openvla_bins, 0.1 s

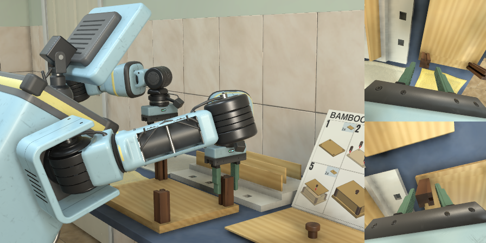R 120 181 1475, 2 99 16, -82 11 -56, 50. L -69 66 1726, 3 99 17, -82 12 -56, 49. Base. Camera 503, -2 -99 -17

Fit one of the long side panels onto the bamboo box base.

128 120 127 128 128 128 115 130 128 125 128 128 128 111 128 128 128
